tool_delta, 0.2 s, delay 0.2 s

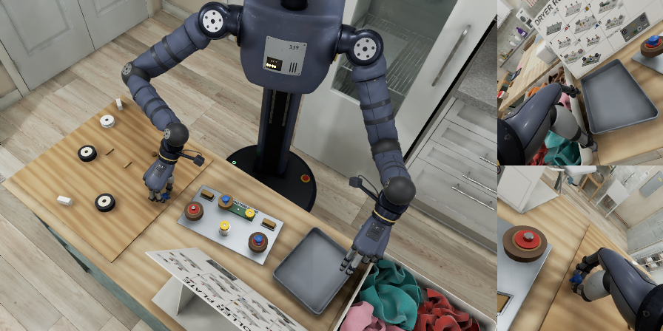R -219 1051 614, 0 100 0, -58 0 -81, 13, tips 15 32 124, 24 59 125, 5 60 125, -10 42 56, -22 41 51. L 335 957 395, 0 100 0, 54 0 84, 96, tips 15 12 123, 24 -105 124, 6 -106 125, -10 -40 66, -21 -39 60. Base. Camera 1075, 4 82 58, 100 -5 0

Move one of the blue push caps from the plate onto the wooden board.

R500500500500500500510t500494500i500507500m500506500r500499500l501500501 Lt500500500i500500500m500500500r500500500l500500499 B500500500
